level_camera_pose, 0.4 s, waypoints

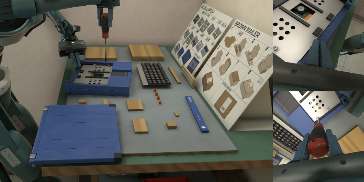R -117 287 1442, 1 100 -1, -90 1 44, 33. L -229 457 1399, 34 56 -75, -91 0 -41, 3. Base. Camera 506, 1 37 93, 100 -3 0
R471572610501600499410501544033 L443614600534556425409500459003 B500500500

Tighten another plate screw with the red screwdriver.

R468572610501600500410501457018 L443616600533558425409500459007
